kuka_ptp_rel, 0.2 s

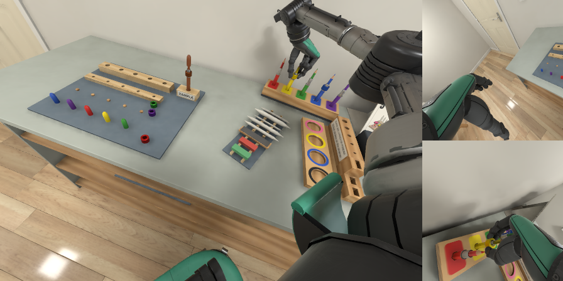R joints 117 63 -107 49 60 -98 87, 498 -678 916, -13 3 -99, -29 -96 1, 15, tips 14 32 124, 23 61 125, 6 63 126, -10 42 56, -22 42 51. L joints 148 48 -78 80 83 -115 44, 485 287 1289, 0 0 -100, -95 -30 0, 96, tips 15 12 123, 21 -106 124, 4 -106 125, -13 -107 122, -28 -104 102. Torso joints 167. Base. Head -32 39. Camera 168 -46 1204, 50 -42 -76, -52 -84 12

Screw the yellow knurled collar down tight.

R: PTP_REL {A1 0.55, A2 1.72, A3 0.03, A4 2.84, A5 -0.80, A6 1.15, A7 -1.65}
R: GRIP(12.7)
R: SET_thumb({thumb_x -1.3, thumb_y -7.5, thumb_z 2.0})
R: SET_index({index_x 0.5, index_y 3.4, index_z 0.8})
R: SET_middle({middle_x 0.1, middle_y 5.1, middle_z 1.7})
R: SET_ring({ring_x 0.2, ring_y -1.6, ring_z 1.1})
R: SET_little({little_x -0.2, little_y 0.1, little_z 1.5})
